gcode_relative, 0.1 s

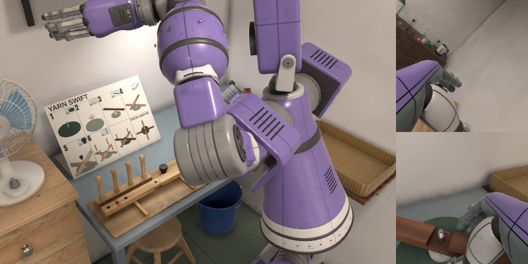R 377 -549 65, 27 -42 -87, -84 -55 0, 44, tips 15 17 124, 24 77 126, 7 77 125, -10 40 61. L 334 359 785, 98 -7 -20, -6 -100 6, 96, tips 15 12 123, 21 -106 124, 4 -106 125, -13 -107 122. Base. Camera -284 824 1014, 47 -67 -57, -82 -58 0

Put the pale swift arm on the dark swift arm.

T1 G91 G1 X-0.1 Y-0.1 Z1.6 A0.0 B0.0 C0.0 S44.3
T1 M100 (ring) 0.0 0.0 1.1
